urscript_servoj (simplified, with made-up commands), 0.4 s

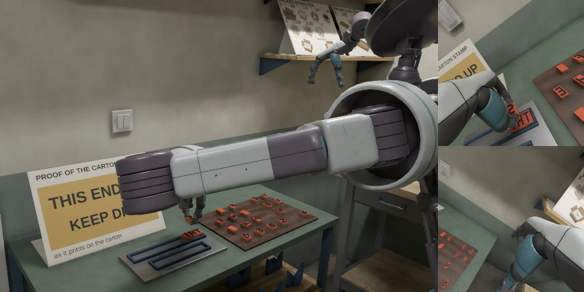R joints 21 116 18 121 100 -63 40, 561 -387 1368, 0 0 -100, 100 0 0, 119, tips 21 -14 152, 30 130 154, 6 130 155. L joints 88 61 -92 120 35 -65 75, 644 229 911, 1 0 -100, -100 -2 -1, 15, tips 22 -35 153, 23 -84 155, 9 -55 80. Torso joints 514. Base. Camera -314 978 1500, 72 -65 -26, -66 -75 4
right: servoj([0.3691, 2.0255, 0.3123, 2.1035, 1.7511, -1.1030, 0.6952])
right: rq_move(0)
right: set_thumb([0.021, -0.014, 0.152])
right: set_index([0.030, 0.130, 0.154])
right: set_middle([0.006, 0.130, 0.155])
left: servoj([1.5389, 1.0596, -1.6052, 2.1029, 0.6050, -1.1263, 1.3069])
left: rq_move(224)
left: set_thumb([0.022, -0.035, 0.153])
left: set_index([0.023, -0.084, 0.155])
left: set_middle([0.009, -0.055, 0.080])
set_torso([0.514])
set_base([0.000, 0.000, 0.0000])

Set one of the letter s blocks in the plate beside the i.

right: servoj([0.3647, 2.0275, 0.3120, 2.1020, 1.7499, -1.1018, 0.6942])
left: servoj([1.5037, 1.1520, -1.6291, 2.0820, 0.5859, -1.0139, 1.2558])
left: rq_move(255)
left: set_thumb([0.023, -0.044, 0.151])
left: set_index([0.024, -0.075, 0.153])
set_base([0.000, 0.000, 0.0003])
